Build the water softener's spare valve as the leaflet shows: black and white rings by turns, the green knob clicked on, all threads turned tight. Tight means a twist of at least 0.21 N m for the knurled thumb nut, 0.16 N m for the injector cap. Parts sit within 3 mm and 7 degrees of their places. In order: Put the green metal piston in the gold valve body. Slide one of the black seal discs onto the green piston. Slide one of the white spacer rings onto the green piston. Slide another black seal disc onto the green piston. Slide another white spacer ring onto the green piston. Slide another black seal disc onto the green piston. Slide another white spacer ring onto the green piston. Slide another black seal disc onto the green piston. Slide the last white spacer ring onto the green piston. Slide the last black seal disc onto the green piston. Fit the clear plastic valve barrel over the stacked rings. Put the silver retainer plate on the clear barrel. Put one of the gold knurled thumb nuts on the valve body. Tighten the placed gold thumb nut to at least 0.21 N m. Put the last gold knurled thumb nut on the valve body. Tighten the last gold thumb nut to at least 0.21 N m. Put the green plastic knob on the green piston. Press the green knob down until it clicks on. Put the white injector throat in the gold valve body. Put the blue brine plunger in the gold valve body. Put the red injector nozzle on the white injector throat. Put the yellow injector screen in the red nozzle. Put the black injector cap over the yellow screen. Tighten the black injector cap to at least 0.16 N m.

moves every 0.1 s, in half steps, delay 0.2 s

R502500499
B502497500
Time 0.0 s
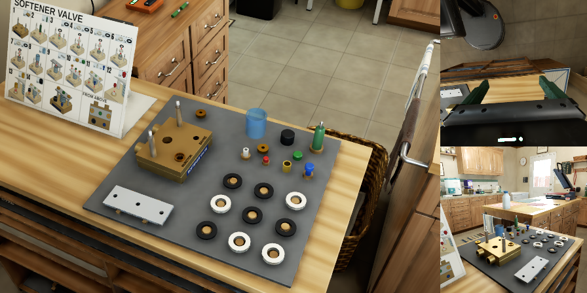C545 R325636416500600500411500545110e365543340

B509489500
R504498499 B517479500
B525470500
B532462500
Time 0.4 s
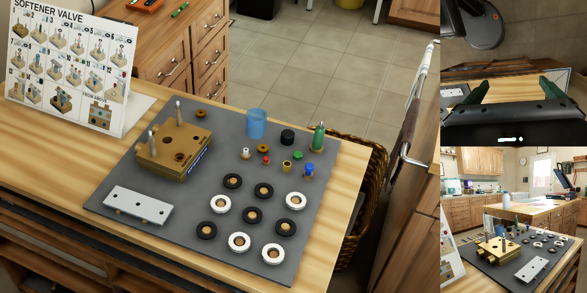C545 R333636418500600500411500545110e371543341

B536457500
B538454500
B539453500
B537455501
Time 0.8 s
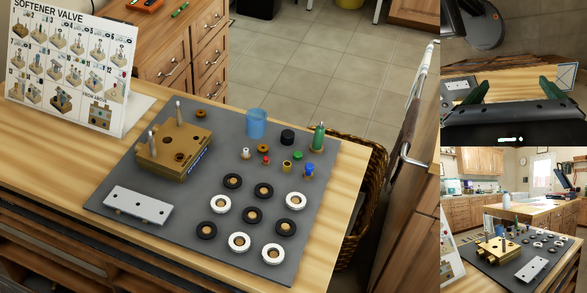C545 R358636424500600500411500545110e394543347

B533460501
B528467500
B521475500
B513485500
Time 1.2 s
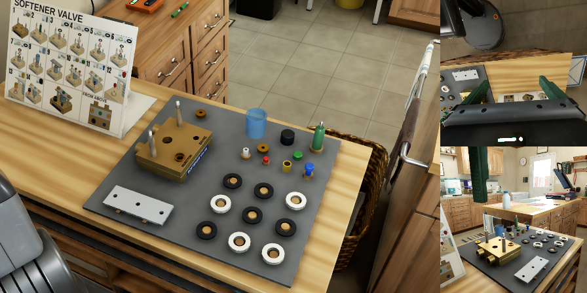C545 R379636429500600500411500545110e416543352

B504494500
hold
hold
hold
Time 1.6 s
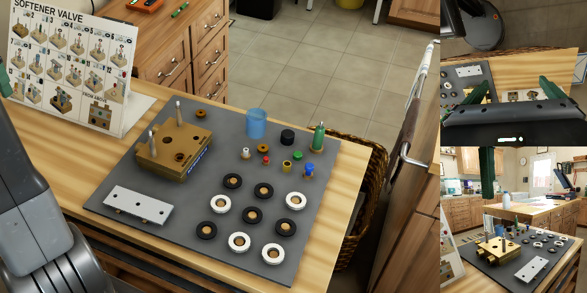C545 R382636429500600500411500545110e422543353

hold
hold
hold
R504498499500500500460
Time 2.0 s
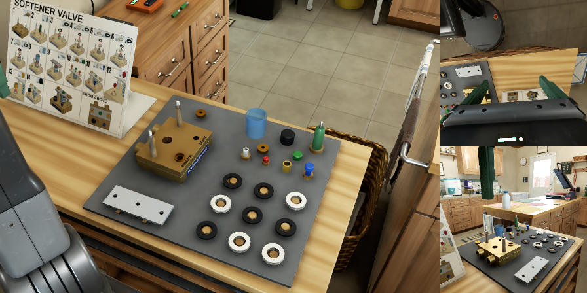C545 R382636429500600500411500545110e421543353

R522492503500500500460
R544488505500500500460
R572494509
R594502514500500500460
R604508517500500500464
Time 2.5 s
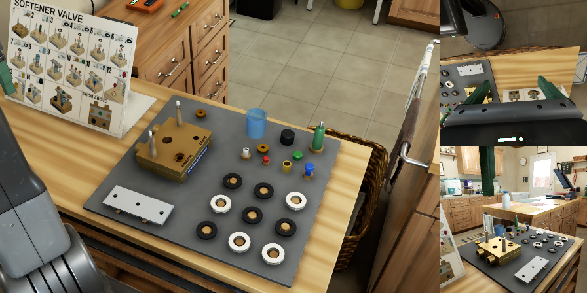C545 R391635431500600500411500545072e425542352

R606510517
R606512515
R606514515
R606516515
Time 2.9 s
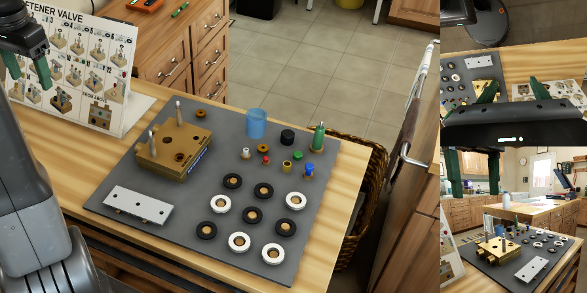C545 R414637434500600499411500545042e430541351

R606518515
R606518517
R606518517
R606518517
